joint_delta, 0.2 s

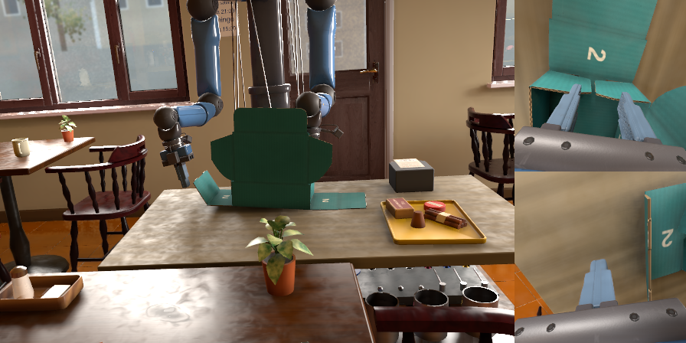R joints 17 -3 100 11 -98 -8, 411 -274 66, 4 19 -98, 13 97 19, 0. L joints -11 5 95 0 -96 -85, 471 136 85, 7 -1 -100, 99 -12 7, 52. Torso joints 743. Base. Camera 1863 86 484, -96 -8 -26, -6 100 -7

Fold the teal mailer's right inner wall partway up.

R475503536481460525501 L498495480497532500500 T499 B500500500
